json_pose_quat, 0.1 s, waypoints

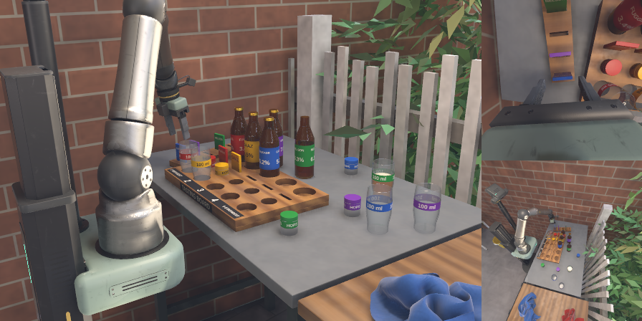R 345 423 115, 20 5 -98, 22 -98 0, 66. Base. Camera -235 -1000 522, 47 83 -32, 86 -50 -3
{"arm": {"position": [0.345, 0.423, 0.115], "rotation": [0.012, -0.989, -0.108, -0.103], "gripper": 0.066}, "base": [0.000, 0.000, 0.000]}

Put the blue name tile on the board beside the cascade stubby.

{"arm": {"position": [0.345, 0.422, 0.115]}}
